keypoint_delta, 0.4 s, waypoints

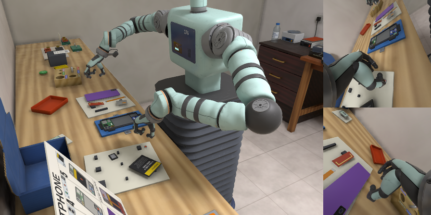R -333 485 1185, 0 100 0, -89 1 -45, 25, tips 13 13 91, 14 64 92, 5 37 62. L -66 545 763, 0 100 1, 89 0 -47, 9, tips 15 -24 90, 15 -54 91, 5 -37 62. Base. Camera 585, 0 49 87, 100 1 0

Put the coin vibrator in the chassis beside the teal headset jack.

R500500500504500502496500498t500500500i500500501m501500500 L504509481500500493495500502t499501500i500501500m500500500 B500500500
